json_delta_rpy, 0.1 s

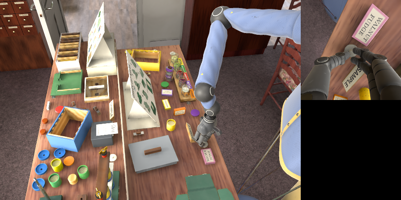R 418 -133 808, 0 0 -100, 52 85 0, 4, tips 0 -14 176, 15 14 178, -15 10 177. Base. Camera 380 728 1956, 26 -65 -72, -93 -38 0

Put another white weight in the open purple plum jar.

{"arm": {"grip": 0.00}}
